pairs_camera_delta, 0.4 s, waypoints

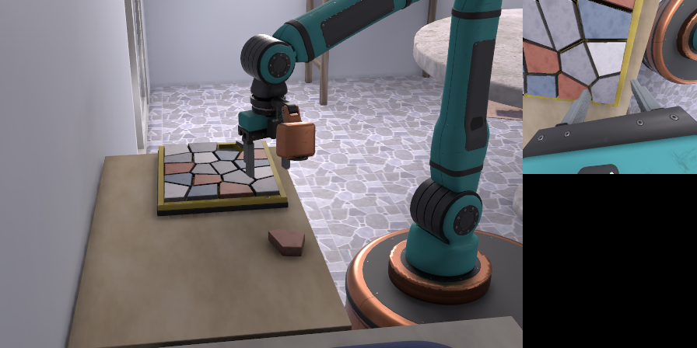R 14 -16 1390, 1 91 42, 88 -21 43, 72. Camera 1423, -1 -91 -41

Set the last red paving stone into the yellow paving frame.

position x=+25 y=+67 z=-144 rotation rx=-0.3 ry=+3.4 rz=+1.6
